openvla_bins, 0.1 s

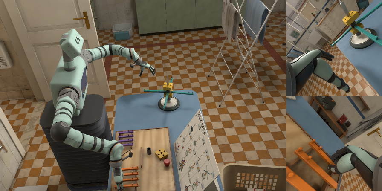R -113 467 1413, 10 78 61, 1 61 -79, 8, tips 13 29 104, 20 50 105, 5 50 106. L 29 -152 1997, 10 78 61, -99 9 4, 81, tips 13 10 103, 18 -89 104, 3 -90 105. Base. Camera 1256, -10 -78 -61

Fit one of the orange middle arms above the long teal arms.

127 125 126 128 128 128 0 128 128 128 128 127 128 128 127 128 128 128 128 128 128 128 255 128 128 128 128 128 128 128 128 128 128 128 128
